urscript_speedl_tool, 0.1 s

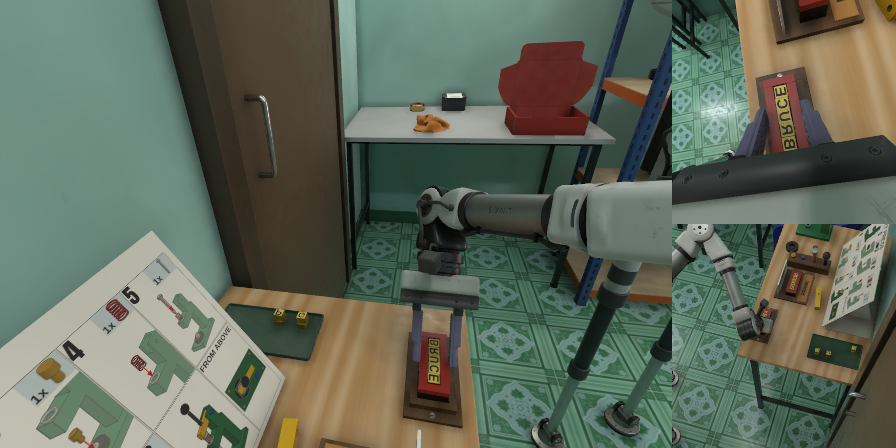R 120 444 362, -15 77 -62, -97 -1 22, 41. Base. Camera 491, -3 50 87, 100 6 0

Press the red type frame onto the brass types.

speedl(in_tool([-0.018, 0.000, 0.022, 0.06, 0.00, -0.06]), a=5)
rq_move(179)
set_base([0.000, 0.000, 0.00])
